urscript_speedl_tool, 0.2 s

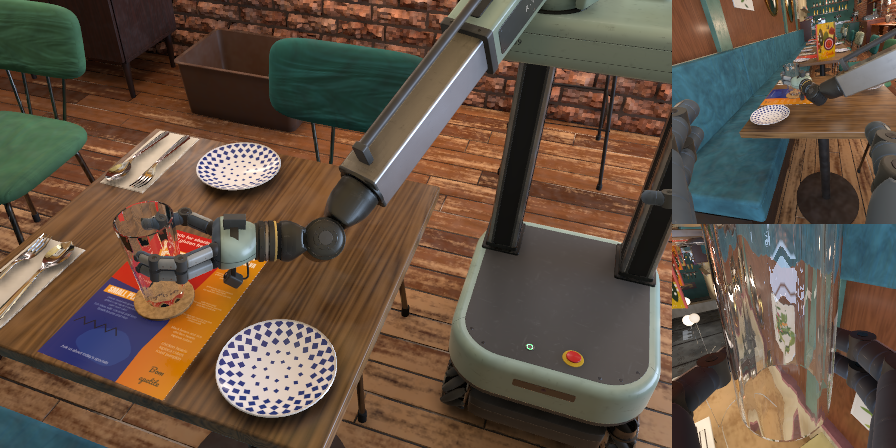R -270 575 666, -98 -13 -15, 15 0 -99, 66, tips 0 -43 145, 12 38 146, -12 41 147. L 370 454 544, -99 7 15, 16 21 97, 126, tips 0 75 145, 12 -74 147, -12 -74 147. Camera 687, -1 63 77, 100 2 0

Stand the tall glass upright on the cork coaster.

speedl(in_tool([0.018, 0.001, -0.003, 0.00, 0.00, 0.00]), a=5) # right
rq_move(152) # right
set_thumb([0.000, 0.000, 0.000]) # right
set_index([0.000, 0.000, 0.000]) # right
set_middle([0.000, 0.000, 0.000]) # right
speedl(in_tool([0.000, 0.000, 0.000, 0.00, 0.00, 0.00]), a=5) # left
rq_move(0) # left
set_thumb([0.000, 0.000, 0.000]) # left
set_index([0.000, 0.000, 0.000]) # left
set_middle([0.000, 0.000, 0.000]) # left
